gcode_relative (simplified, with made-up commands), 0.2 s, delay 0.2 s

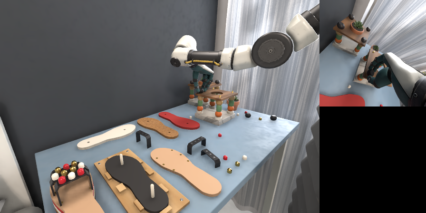R 527 -350 148, 0 0 -100, -45 -89 0, 18, tips 15 30 124, 25 63 125, 6 63 124, -10 43 56, -22 42 51. Base. Camera 234 409 346, 55 -77 -33, -82 -57 -4

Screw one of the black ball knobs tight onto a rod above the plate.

G91 G1 X0.8 Y-0.4 Z-0.5 A0.3 B-0.4 C18.2 S23.7
M100 (thumb) 1.0 -3.5 0.4
M100 (index) -0.1 2.4 0.1
M100 (middle) -0.1 3.1 -0.1
